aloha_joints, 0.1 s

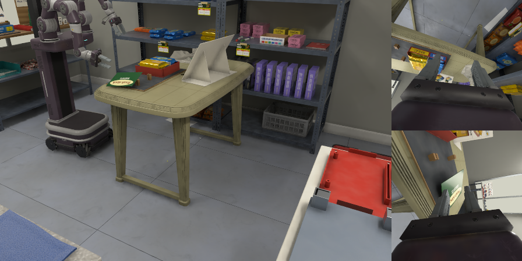R joints 8 30 56 93 -11 -72 97, 553 -217 832, 96 5 -28, 29 -10 95, 36. L joints 6 -11 23 135 1 5 -1, 379 221 949, 47 5 -88, -10 99 0, 74. Torso joints 628. Base. Camera 1835 -1927 1370, -32 83 -45, 93 36 1
[0.102, -0.192, 0.406, 2.351, 0.011, 0.082, -0.011, 0.79, 0.140, 0.518, 0.980, 1.616, -0.196, -1.259, 1.696, 0.39, 0.628, 0.000, 0.000, 0.000]

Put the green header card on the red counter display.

[0.103, -0.191, 0.406, 2.351, 0.011, 0.082, -0.011, 0.79, 0.145, 0.652, 1.008, 1.489, -0.214, -1.419, 1.872, 0.39, 0.628, 0.000, 0.000, 0.000]
